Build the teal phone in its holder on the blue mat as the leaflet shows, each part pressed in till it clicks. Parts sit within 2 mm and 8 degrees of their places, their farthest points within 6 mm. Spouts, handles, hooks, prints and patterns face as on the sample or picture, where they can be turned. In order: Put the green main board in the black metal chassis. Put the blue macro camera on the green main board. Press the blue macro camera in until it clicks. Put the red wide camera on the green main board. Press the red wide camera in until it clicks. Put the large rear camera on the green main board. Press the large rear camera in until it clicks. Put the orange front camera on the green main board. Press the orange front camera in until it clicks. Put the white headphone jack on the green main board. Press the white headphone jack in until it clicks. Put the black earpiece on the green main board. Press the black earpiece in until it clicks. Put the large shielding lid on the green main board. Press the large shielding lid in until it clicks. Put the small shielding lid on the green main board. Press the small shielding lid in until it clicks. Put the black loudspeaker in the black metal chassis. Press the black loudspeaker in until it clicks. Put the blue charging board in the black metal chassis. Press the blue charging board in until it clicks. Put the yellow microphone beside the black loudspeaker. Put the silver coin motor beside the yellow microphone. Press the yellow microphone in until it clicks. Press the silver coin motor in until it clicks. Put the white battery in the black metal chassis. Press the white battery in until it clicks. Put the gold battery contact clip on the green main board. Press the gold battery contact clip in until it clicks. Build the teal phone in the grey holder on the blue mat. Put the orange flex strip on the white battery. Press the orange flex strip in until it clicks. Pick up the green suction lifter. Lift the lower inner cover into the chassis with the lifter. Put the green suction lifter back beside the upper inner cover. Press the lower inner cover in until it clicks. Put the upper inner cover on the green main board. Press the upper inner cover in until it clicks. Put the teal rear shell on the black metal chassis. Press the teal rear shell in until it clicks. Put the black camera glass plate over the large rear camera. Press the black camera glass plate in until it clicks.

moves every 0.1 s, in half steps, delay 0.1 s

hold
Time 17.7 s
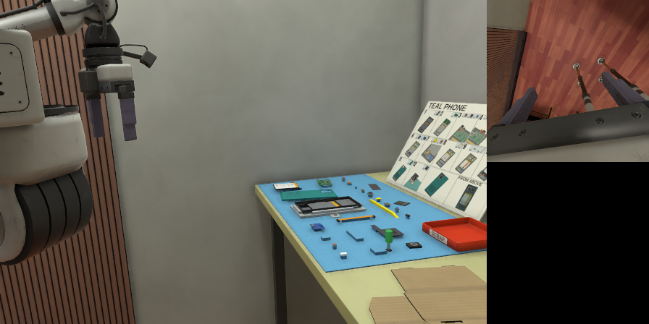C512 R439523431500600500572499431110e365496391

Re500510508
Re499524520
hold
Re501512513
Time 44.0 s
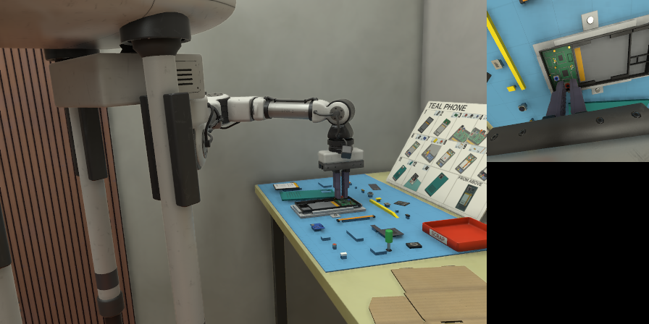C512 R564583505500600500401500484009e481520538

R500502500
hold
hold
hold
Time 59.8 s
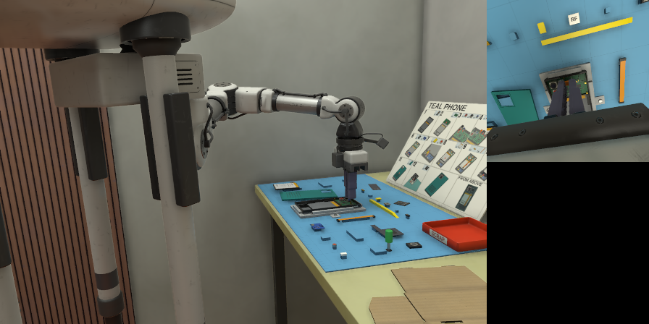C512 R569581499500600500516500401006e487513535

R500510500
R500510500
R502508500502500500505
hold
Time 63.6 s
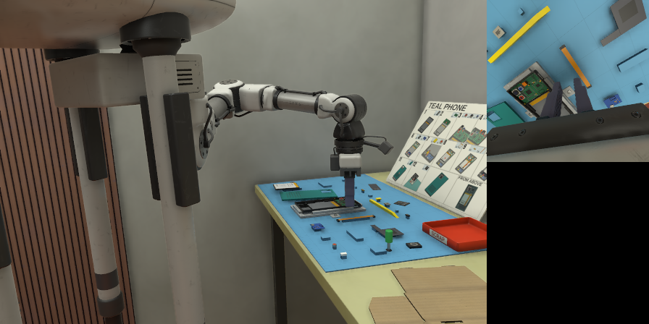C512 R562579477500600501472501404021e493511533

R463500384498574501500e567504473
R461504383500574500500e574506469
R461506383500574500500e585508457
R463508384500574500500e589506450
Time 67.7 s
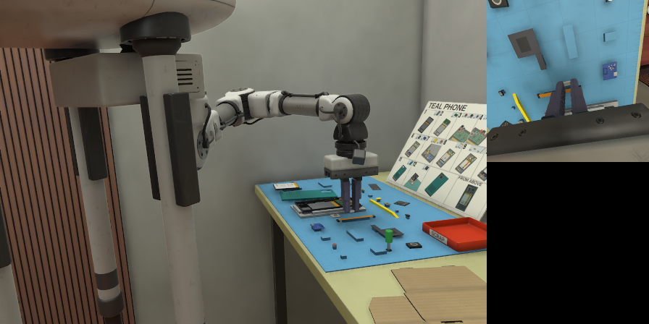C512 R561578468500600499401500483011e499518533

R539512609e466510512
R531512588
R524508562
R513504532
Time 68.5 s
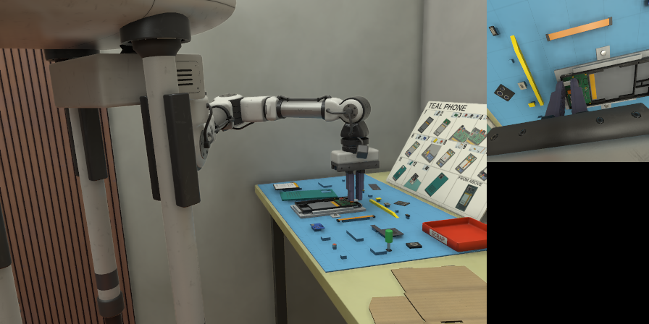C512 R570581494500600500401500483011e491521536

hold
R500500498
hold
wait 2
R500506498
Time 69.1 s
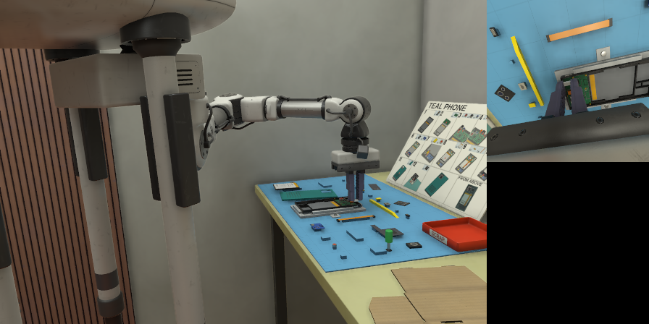C512 R571581494500600500401500483011e491521536

R500512498
R499512498
R500508500500500500505
hold
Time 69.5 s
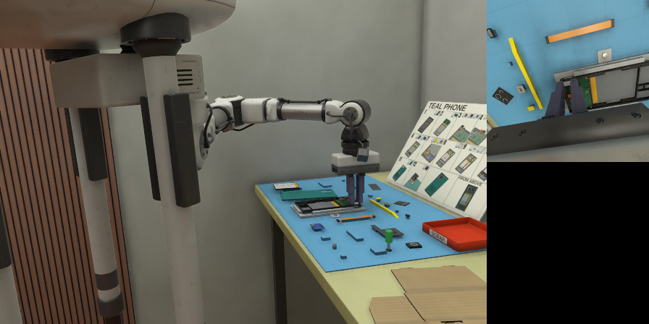C512 R570583493500600500401500483011e491522536

hold
hold
hold
hold
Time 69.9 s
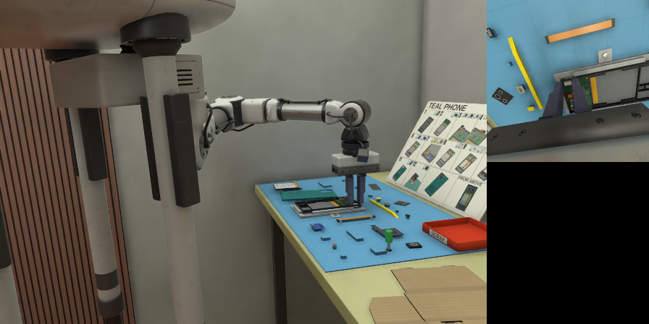C512 R571583493500600500401500483016e491522536

R500500500500500500495
hold
R498498500
R490496499
R482498499
R484502500
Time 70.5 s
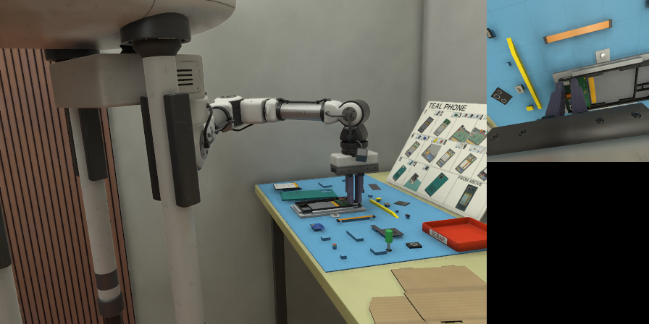C512 R569583493500600500401500483011e491522536

R494506500
R500506502
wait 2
R500500500
R500496500
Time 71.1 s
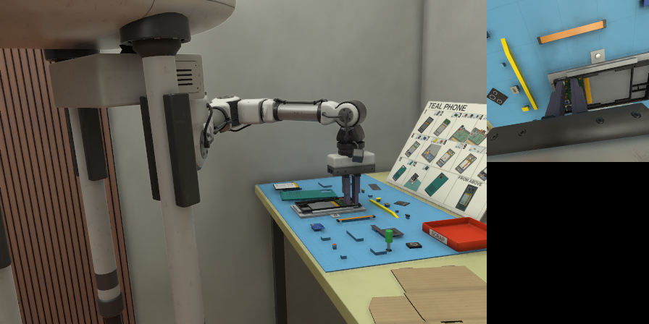C512 R568583493500600499401500483011e489522536

R501496502
hold
R500504502
R500508502
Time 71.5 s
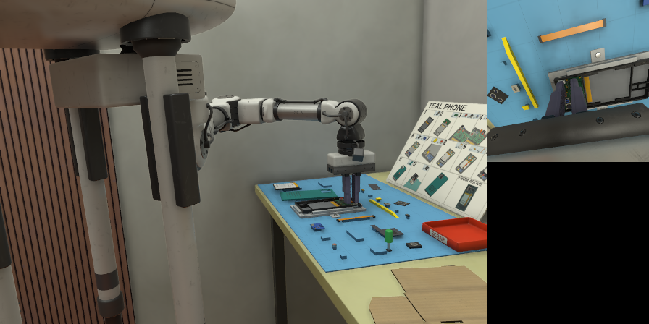C512 R568583493500600500401500483011e489522536

hold
R500502500
hold
hold
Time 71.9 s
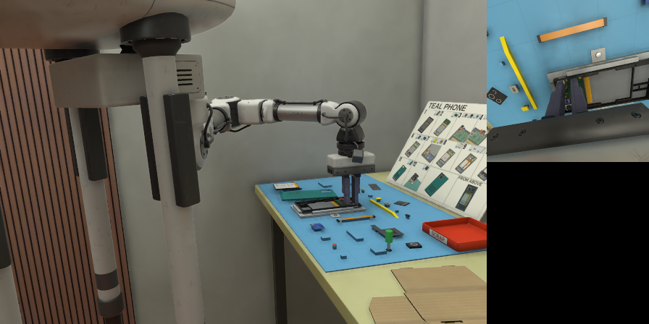C512 R568584494500600500401500483011e489522537

hold
R500516500
R500528500e504506499
R500532500
R500532500
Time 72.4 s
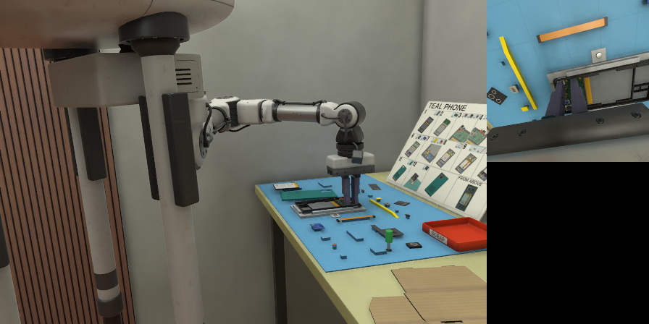C512 R568584494501600500401501483011e489522537

R500520500
R500506500
R500502500
hold
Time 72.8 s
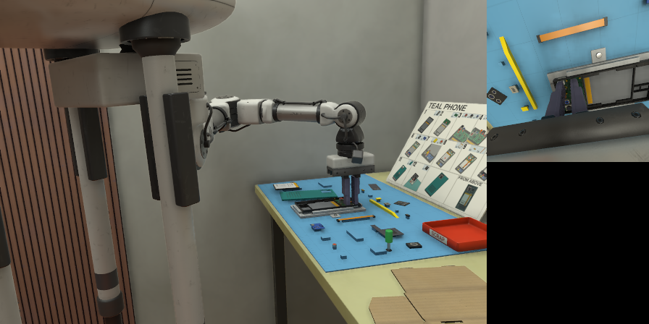C512 R568584494501600500401500483011e488522537

hold
hold
R500494500
R502484499500498500510
R510482492500484500500
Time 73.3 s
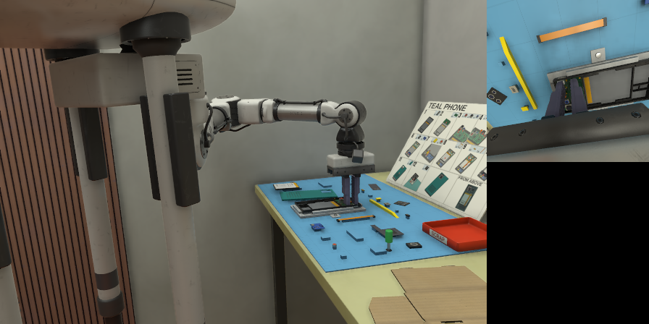C512 R568583494500600500401500483011e489522537

R521486483500466500500
R536490470500442500500e545482485
R549492463500422500500e559478478
R554494458500412500500e567484473
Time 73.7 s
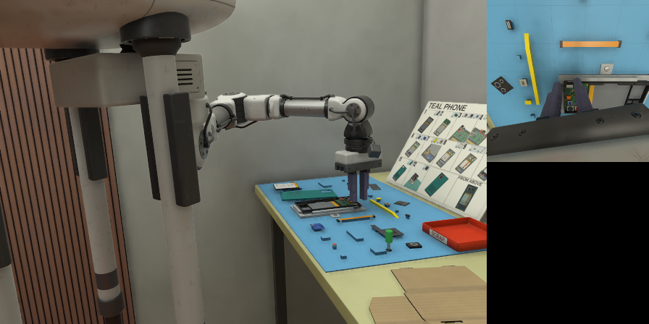C512 R573580489500600500411500455021e493520535

R554496456500408500500e565486471
R554500456500408500500e561488470
R554502458500408498500e560490468
R554502458500410498500e558494467
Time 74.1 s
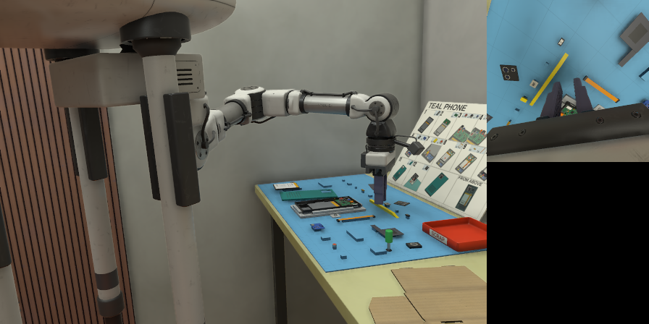C512 R586580480500600500463500407021e510516527

R552502459500412498500e556494465
R542502465500428500500e545494470
R531500477498448500500e530498479
R517498488498472500500e515500489
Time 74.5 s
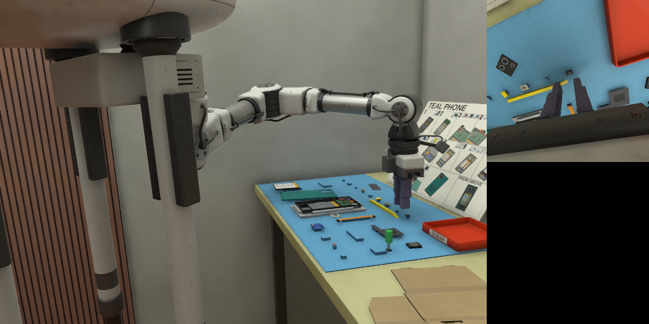C512 R594580473500600500513500401021e519515521

Re503496497
hold
hold
hold
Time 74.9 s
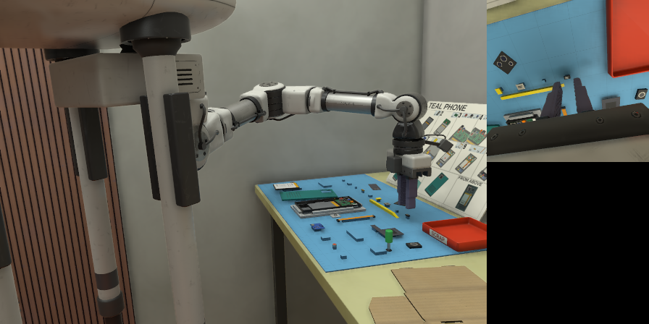C512 R595580472500600500517500401021e520514521

hold
hold
R500500502
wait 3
R500512500
R500524500
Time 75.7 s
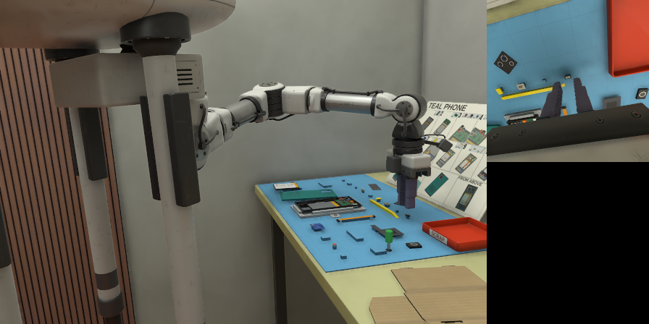C512 R595580472500600500517500401021e520514521

R500528500
R500522500
R500514500
R500510500
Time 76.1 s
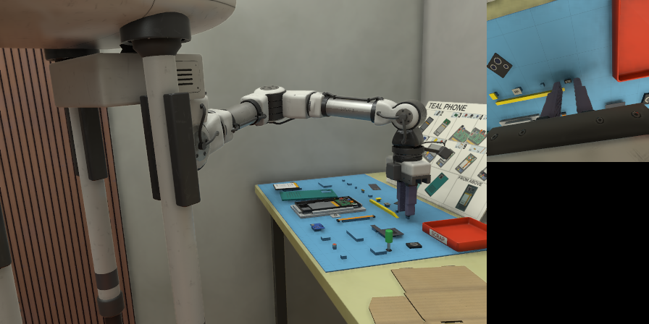C512 R595585472500600500517500401021e520517521

hold
hold
R498500500500500500488
hold
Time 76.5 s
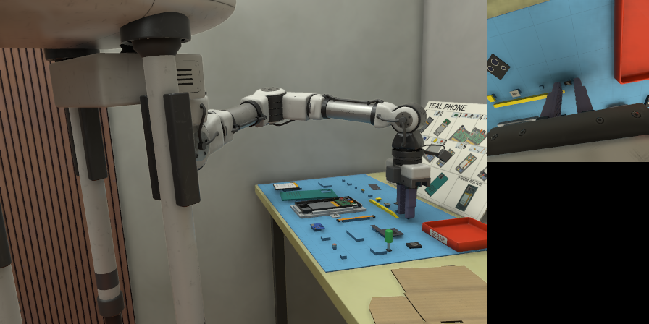C512 R595586472500600500517500401021e520518521

R500500500
hold
hold
hold
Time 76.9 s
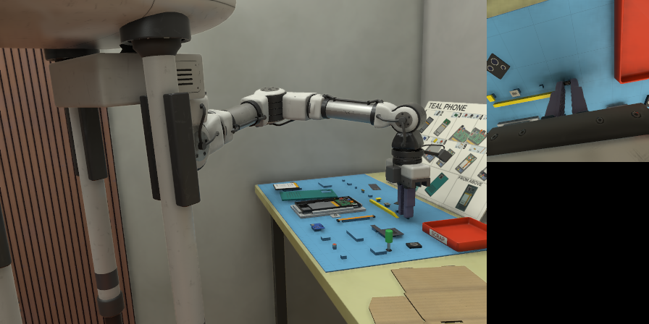C512 R595586472500600500517500401011e520518521

hold
R500500500500500500497
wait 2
R500484500
R498470501
R484470515
R467480531
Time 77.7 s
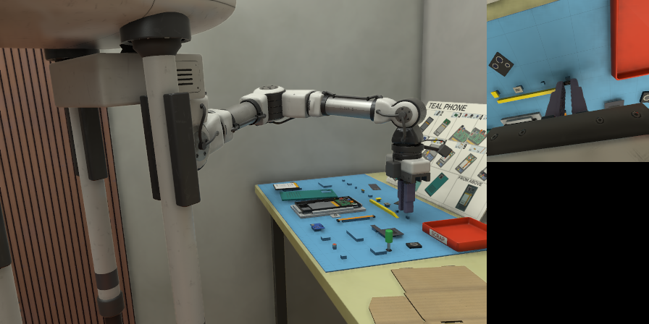C512 R595582473500600500517500401011e520517521

R443488554e435484537
R425492570e412484546
R414498577e399494549
R417504576e401498541
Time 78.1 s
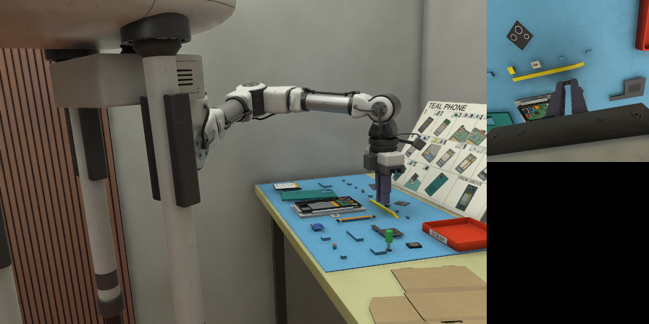C512 R580580486500600500517500401011e502514531

R433510561
R454510544
R476506523
hold
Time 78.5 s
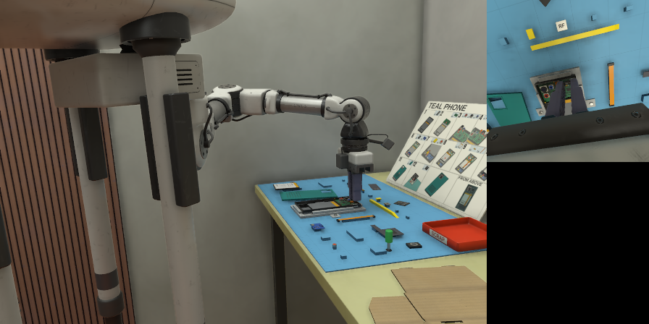C512 R570581496500600500517500401011e489514535

hold
hold
R500508502
R500512502
R498512500
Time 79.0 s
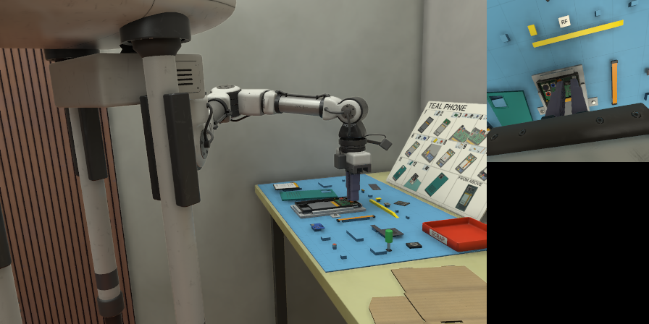C512 R570582496500600500517500401011e489515535

R500508500500500500505
R500504500
R500502500
hold
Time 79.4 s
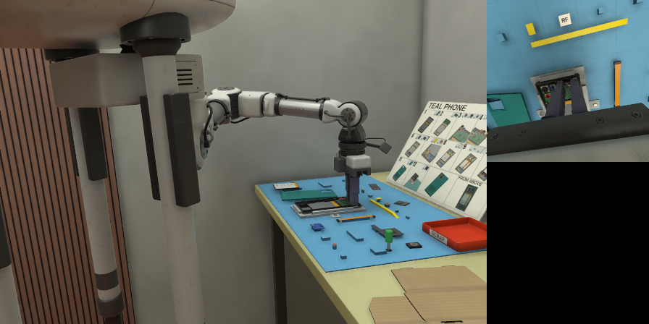C512 R569584496500600500517500401011e489516536

hold
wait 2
R500498500
R500496498500500500507
R501494488
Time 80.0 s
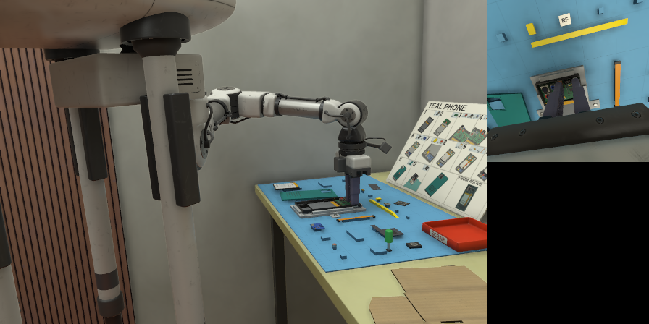C512 R569584496500600500517500401016e489516536

R503496478
R503498478
R504500484
R502506492
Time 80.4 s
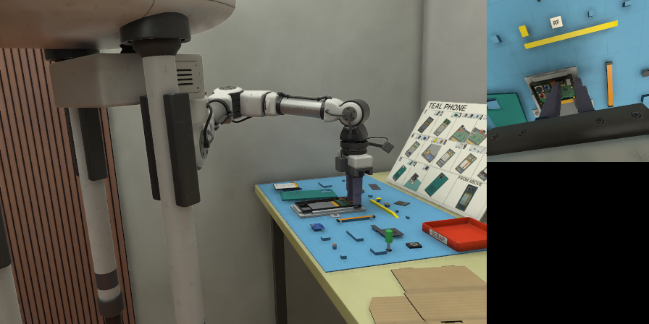C512 R570583492500600500517500401023e491515535

R500510498e502496499
Re500498500
hold
hold
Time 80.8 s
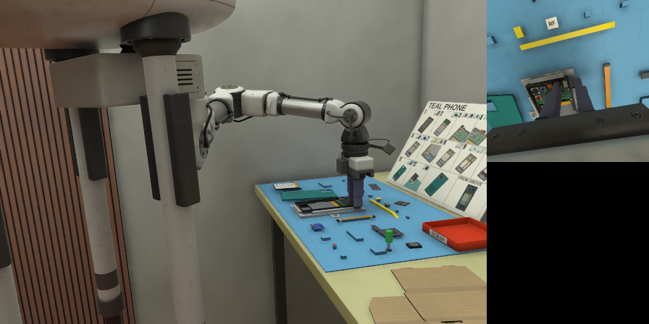C512 R570584492500600500517500401023e492515535

hold
R500516500
R500528500
R500534500
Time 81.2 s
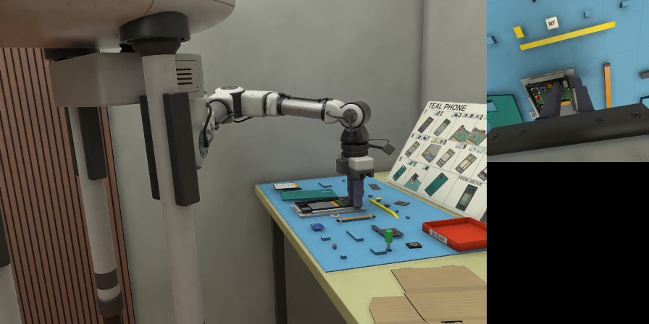C512 R570584492500600500517500401023e492515535

R500536500
R500522500
R500508500
R500504500
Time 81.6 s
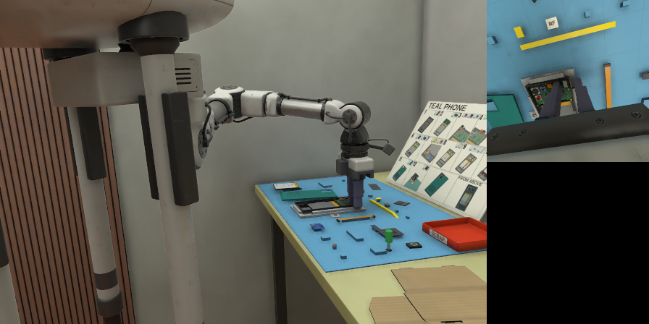C512 R570584492500600501517501401023e492515535

hold
hold
R500518500e500502500
R500528500
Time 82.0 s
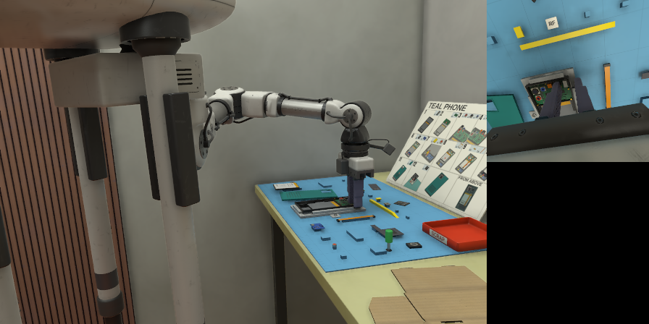C512 R570584492500600500517500401023e492515535

R500536500
R500540500
R500544500
R500542500
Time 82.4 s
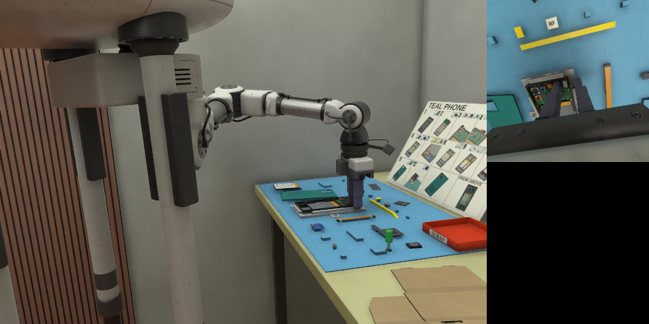C512 R570584492501600502517502401023e492515535

R500526500
R500508500
R500504500
hold
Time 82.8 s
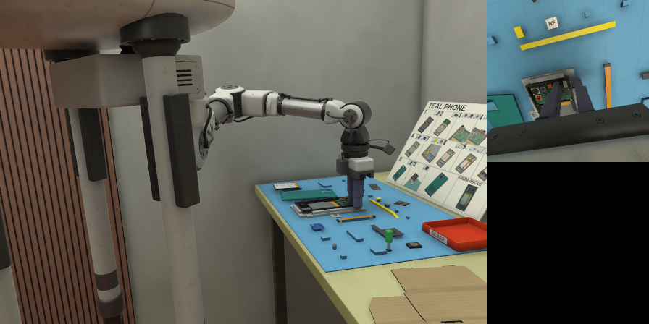C512 R570584492500600501517501401023e492515535

hold
R502492500
R506478500
R508470500e501478496
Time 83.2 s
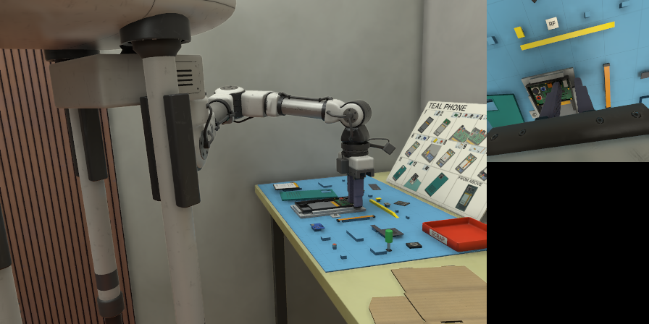C512 R571582492500600500517500401023e492515535

R506472500e503478495
R504482501e503488497
Re502498499
hold
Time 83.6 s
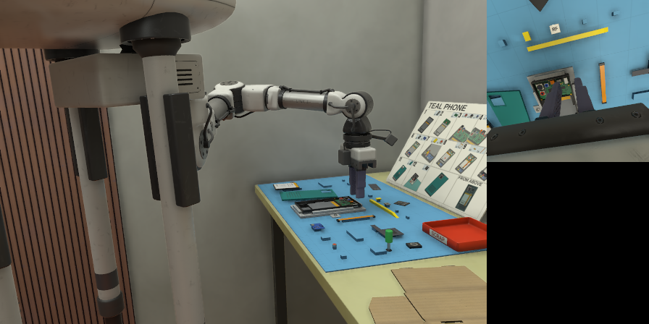C512 R571578492500600500517500401023e492512534

hold
R500500500
R500504500
R498518500500488500500
R494534499500476500500
R496532499500478500500
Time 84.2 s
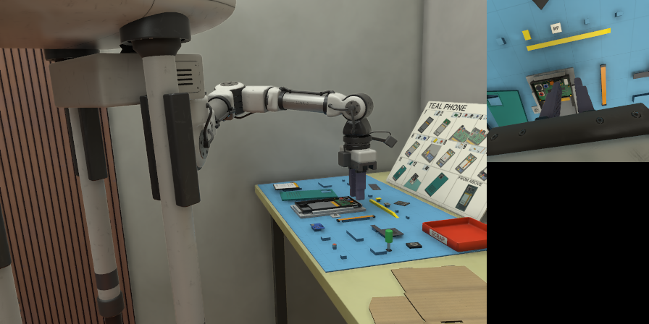C512 R571580492500600500522500402023e492512534

R498520500500492500500
R500508500500506500500
R498504500500514500500
R498502500500516500500
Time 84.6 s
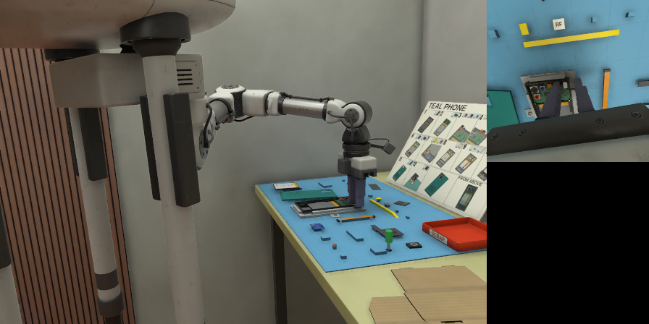C512 R571584492500600500526500403023e492515534

R498502500500516500500
R498502500500512500500
hold
hold
